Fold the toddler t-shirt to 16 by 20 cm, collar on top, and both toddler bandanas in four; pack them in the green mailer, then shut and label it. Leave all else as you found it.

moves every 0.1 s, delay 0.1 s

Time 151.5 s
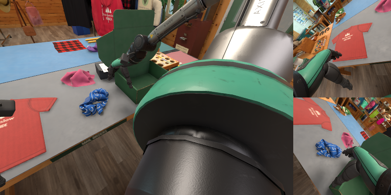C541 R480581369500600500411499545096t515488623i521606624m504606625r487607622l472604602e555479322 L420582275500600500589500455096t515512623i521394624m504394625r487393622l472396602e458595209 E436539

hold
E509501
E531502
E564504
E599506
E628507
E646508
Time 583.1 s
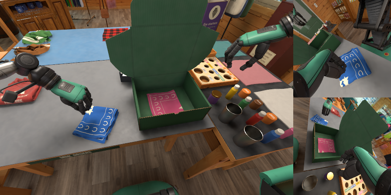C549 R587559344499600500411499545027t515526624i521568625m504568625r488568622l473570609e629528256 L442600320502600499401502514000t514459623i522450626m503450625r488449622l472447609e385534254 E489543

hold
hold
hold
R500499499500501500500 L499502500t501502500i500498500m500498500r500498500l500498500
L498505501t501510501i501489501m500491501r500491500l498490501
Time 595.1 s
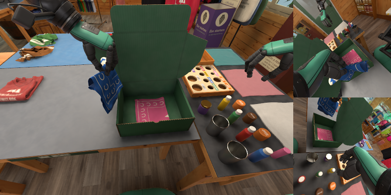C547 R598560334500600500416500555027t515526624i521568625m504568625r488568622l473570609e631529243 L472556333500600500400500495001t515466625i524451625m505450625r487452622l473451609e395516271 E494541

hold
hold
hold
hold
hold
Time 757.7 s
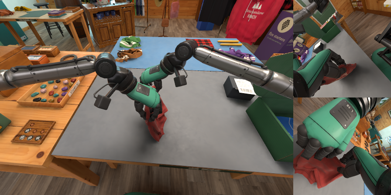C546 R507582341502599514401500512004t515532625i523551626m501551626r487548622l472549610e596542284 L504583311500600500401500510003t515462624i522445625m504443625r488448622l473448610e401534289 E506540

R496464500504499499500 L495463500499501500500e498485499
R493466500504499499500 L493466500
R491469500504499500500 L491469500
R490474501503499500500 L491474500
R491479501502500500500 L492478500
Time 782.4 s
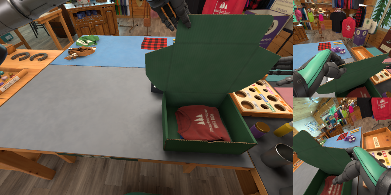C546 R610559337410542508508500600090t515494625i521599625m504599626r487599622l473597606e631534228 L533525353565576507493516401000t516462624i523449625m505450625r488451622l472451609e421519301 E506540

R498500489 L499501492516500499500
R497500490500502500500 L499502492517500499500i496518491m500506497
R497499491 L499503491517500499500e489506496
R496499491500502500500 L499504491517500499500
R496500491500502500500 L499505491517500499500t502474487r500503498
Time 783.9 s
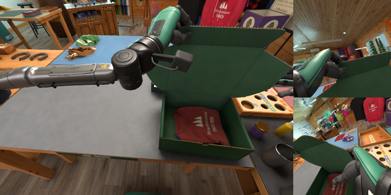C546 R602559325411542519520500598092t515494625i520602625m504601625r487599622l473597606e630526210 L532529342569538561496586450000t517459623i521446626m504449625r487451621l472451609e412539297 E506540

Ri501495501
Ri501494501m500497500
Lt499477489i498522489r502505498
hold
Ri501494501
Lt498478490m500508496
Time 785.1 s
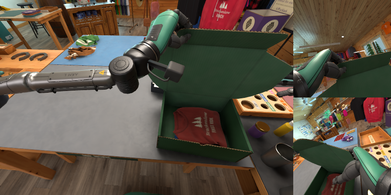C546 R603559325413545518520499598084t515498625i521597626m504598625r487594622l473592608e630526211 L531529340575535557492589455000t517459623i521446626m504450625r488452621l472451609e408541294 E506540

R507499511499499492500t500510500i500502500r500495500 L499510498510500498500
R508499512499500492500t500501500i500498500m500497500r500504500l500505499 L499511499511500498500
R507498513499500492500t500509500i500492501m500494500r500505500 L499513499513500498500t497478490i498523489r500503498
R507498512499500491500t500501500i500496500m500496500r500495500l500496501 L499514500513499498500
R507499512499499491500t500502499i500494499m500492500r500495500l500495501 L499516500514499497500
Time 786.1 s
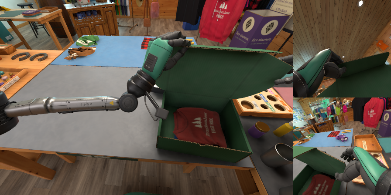C546 R610559336428568514517498598053t515516625i521584626m504585625r487584622l473585609e631530223 L530537336577500564500600501000t516459623i520447626m504449625r487451621l472451609e410555292 E506540

R502500504t500494500i500499500m500498500 L500517504514499497500
R501500502500500498500m500499500 L500516505514500498500
R500500501i500501500l500501500 L500515505514500498500
L499514506513500498500t497477490m501509495
L500514506512500498500
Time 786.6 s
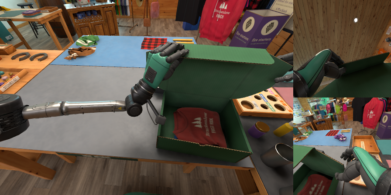C546 R611559337431571514517498598056t515512624i521582626m504582625r487583622l473585609e631530223 L530542337576479561505596526000t515460623i520448626m504449625r487450622l472451609e416558293 E506540

L500513507512499498500
L500511506511499498500
L500510506509499498500
L499509506508500498500
L499508506506500499500
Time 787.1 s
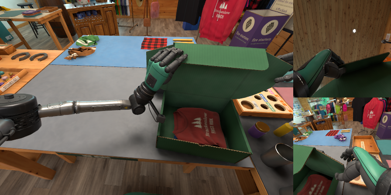C546 R611559337431571514517498598056t515511624i521582626m504582625r487583622l473585609e631530223 L531546338575464555508588546000t515461624i520449625m503449625r487449622l472451609e422560296 E506540

L499506505504499500500t498476489i499519490r501507497
L499504504501499500500
L499503503
hold
hold
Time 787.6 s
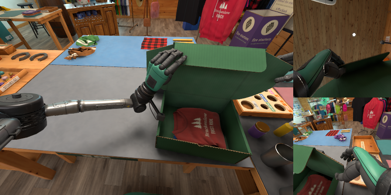C546 R611559337431571514517498598056t515511624i521582626m504582625r487583622l473585609e631530223 L531547339575461554509586550000t514461624i520449625m503449625r487450622l472451609e423560296 E506540

L499501502496500500500t499487495i499510496m501504498r501504498
L498499501494500501500t500501500i500501500m500501500r500501500
L498498500492500501500i500499500m500499500r500499500l500499500
L497498499492499501500t500502500i500499500m500499500r500499500l500498500
L497498498492499501500t500502500i500499499m500498499r500498499l500497500
L496498497492499501500t500503500i500499499m500498499r500498499l500496500
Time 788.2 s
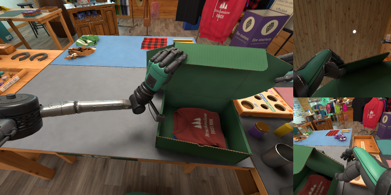C546 R611559337431571514517498598056t515511624i521582626m504582625r487583622l473585609e631530223 L530546338576468557507591541002t515463624i520445626m503446626r486447623l472450609e419559294 E506540

L495498496492499501500t500508500i500490499m500489499r501490499l499490500e488495497
L493498494492500501500t500513500i501483499m500484499r501485499l499482500e487495496
L489498489492500502500t500517501i501479498m501480499r501480498l500481501
L485497483492500502500t500518501i501478497m501481499r501479499l501480501
L481496480492500502500t500514500i500481497m501488500r501486500l501486500
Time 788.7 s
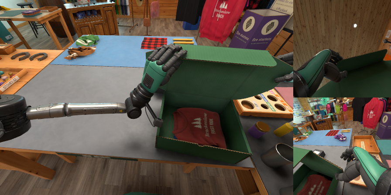C546 R611559337431571514517498598056t515511624i521582626m504582625r487583622l473585609e631530223 L526545333576479561504596527046t515482625i521419624m504422625r487424621l472426610e411557291 E506540

L479496480492500501500t500507500i500487498l501490499
L479497484491500501500i500497500m500500501l500494499
L481498488491500501500i500507503
L482498495488500502500i500510503l500498500
L483498501485501502500
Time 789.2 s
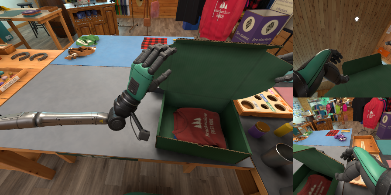C546 R611559337431571514517498598056t515511624i521582626m504582625r487583622l473585609e631530223 L517544326576490564502599513059t514489625i521412624m504418626r488417621l472416609e399554282 E506540

L483497504482502502500
L483497505482502502500
L482497506482501503500
L482498508482501503500
L482498509482501503500
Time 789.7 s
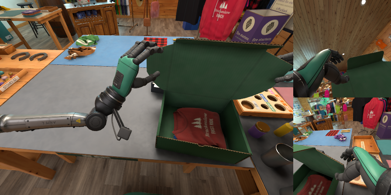C546 R611559337431571514517498598056t515511624i521582626m504582625r487583622l473585609e631530223 L507544329578515561497598479056t514489625i521418625m504418626r488417621l472415609e389547273 E506540

L482498509482501502500
L483497510482501502500
L484498511482502503500
L485498512482502503500
L486498512482501503500
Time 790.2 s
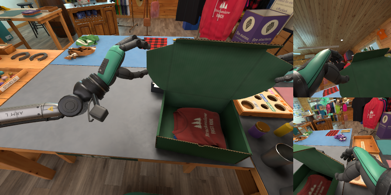C546 R611559337431571514517498598056t515511624i521582626m504582625r487583622l473585609e631530223 L500544333578535551492588453056t514489625i521418625m504418626r488417621l472415609e382539265 E506540

L488498512482501503500
L490498513481501503500
L492499513481501503500e498482499
L495498512482501503500
L497499512482501502500
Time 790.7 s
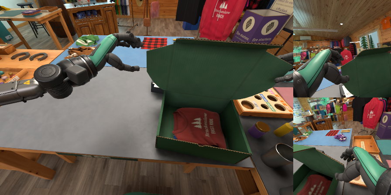C546 R611559337431571514517498598056t515511624i521582626m504582625r487583622l473585609e631530223 L494544340577554534487566426056t514489625i521418625m504418626r488417621l472415609e381531263 E506540

L500500512482501502500
L501500513483500503500
L502500514484500503500
L502502515484500503500
L502503516484500503500
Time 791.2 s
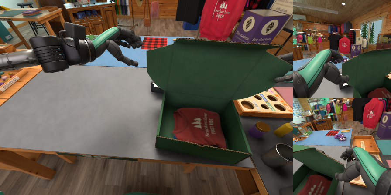C546 R611559337431571514517498598056t515511624i521582626m504582625r487583622l473585609e631530223 L495544346575564516484541410056t514489625i521418625m504418626r488417621l472415609e384520269 E506540

L502503517484499503500
L502503518484499503500
L503503519484500503500
L504503520484500503500
L505504520484500503500
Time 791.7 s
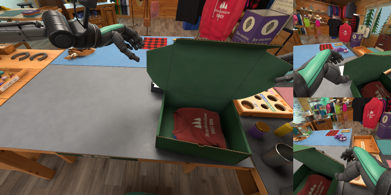C546 R611559337431571514517498598056t515511624i521582626m504582625r487583622l473585609e631530223 L496546355571570498483514403056t514489625i521418625m504418626r488417621l472415609e393509277 E506540

L504504518485500503500
L503502511491500502500
hold
hold
hold
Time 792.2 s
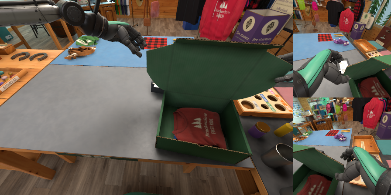C546 R611559337431571514517498598056t515511624i521582626m504582625r487583622l473585609e631530223 L497548359569571488482500402056t514489625i521418625m504418626r488417621l472415609e398509282 E506540

hold
L499500501
R499500501 B500499500
R497500502 L498500502 B499498500
R496500502 L497499502 B498496500
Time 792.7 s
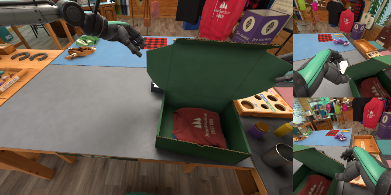C546 R611559337431571513517498598056t515511624i521582626m504582625r487583622l473585609e631530223 L497548360569571488483500402056t514489625i521418625m504418626r488417621l472415609e398509282 E506540

R496499503 L495499502 B497495500
R495499503 L494499503500500500500 B497494500
R494500504 L494500504 B496493500
R492500505 L492500506 B495492500
R491500506 L491500506 B495490500
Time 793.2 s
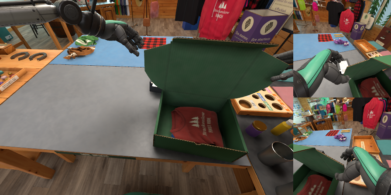C546 R608559340431571513517498598056t515511624i521582626m504582625r487583622l473585609e631531225 L494548362569571488483500401056t514489625i521418625m504418626r488417621l472415609e397511282 E506540

R490499506 L490499506 B494489500
R489499507 L489500507 B494488500
R489500508 L489500508 B493488500
R487499508 L488499507 B493487499
R486500509 L487500509 B492487499
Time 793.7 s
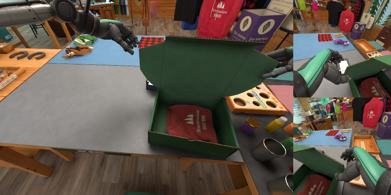C546 R603559343431571513517498598056t515511624i521582626m504582625r487583622l473585609e632532228 L489547365569571488483500402056t514489625i521418625m504418626r488417621l472415609e396514281 E506540

R486499509 L486500508 B492486500
R486500509 L486499509 B492485500
R486500509 L485499510 B492484500
R486500510 L486500510 B492485500
R485500511e498501512 L485500510 B491484500
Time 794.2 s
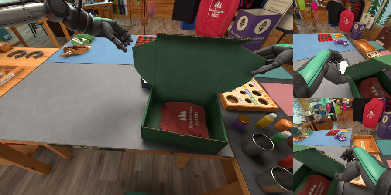C546 R595559348431571513517498598056t515511624i521582626m504582625r487583622l473585609e630534234 L481547370569571488483500402056t514489625i521418625m504418626r488417621l472415609e395516282 E506540

R484499510e498499512 L484500510 B491484499
R485499510 L484499510 B491484500
R486500509 L486499509 B492484500
R485500510 L485500510 B492484500
R485500510 L485500510 B492484499
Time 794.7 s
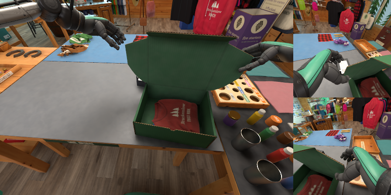C546 R588559353431571513517498598056t515511624i521582626m504582625r487583622l473585609e630535239 L474548375569571488483500402056t514489625i521418625m504418626r488417621l472415609e396518282 E506540

R485500510 L486500510e501500501 B491485500
R486499509 L486500509e502499502 B492485500
R487499508 L486498508 B492486500
R487500509 L486500508 B493487499
R488500509 L488500509 B493487500
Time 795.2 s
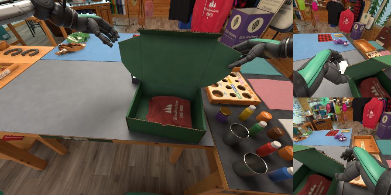C546 R581558358431571513517498598056t515511624i521582626m504582625r487583622l473585609e628536245 L467547379569571488483500402056t514489625i521418625m504418626r488417621l472415609e396519283 E506540

R488499507 L489500508 B494488500
R489500507 L490500507 B493489500
R490500506 L491499505 B494490499
R491499505 L490500505 B495490500
R492499505 L492499505 B496492500
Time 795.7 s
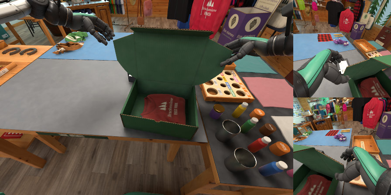C546 R576558361431571513517498598056t515511624i521582626m504582625r487583622l473585609e626536249 L462547383569571488483500402056t514489625i521418625m504418626r488417621l472415609e397520285 E506540

R494500505 L494500505 B496493500
R494500504 L494500504 B497494500
R495499502 L495500503 B498495500
R497500502 L497500502 B498497500
hold
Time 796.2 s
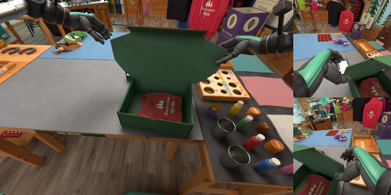C546 R573558363431571514517498598056t515511624i521582626m504582625r487583622l473585609e625537252 L459547385569571488483500401056t514489625i521418625m504418626r488417621l472415609e398520286 E506540

hold
R499499500
L499500500
hold
hold
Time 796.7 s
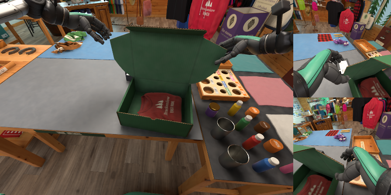C546 R572558364431571514517498598056t515511624i521582626m504582625r487583622l473585609e625537252 L458547385569571488483500401056t514489625i521418625m504418626r488417621l472415609e398520286 E506540

Rt500501500m500499500 L501500500500500499500t501501499i500501500m500501499r500501500l500501500
R500500498501500504500t500505500i500495500m500495500r500495500l500495500 L503504500499501496500t501496499i500505500m500505499r500505500l500505500
R500500497502501508500 L507509500499501492500t500496500m500505500l500505500
R501501495502502512500t500505500i500495500m500495500r500495500l500495500 L511513500499502489500t500495500i500505500m500504500r500505500l500505500
R500501494502502514500t500504500i500496500m500496500r500495500l500496500 L514516499498502486500t500495500i500504500m500504500r500504500l500504500
R500502493503502514500m500499500 L515517500498502485500m500503500e503526504
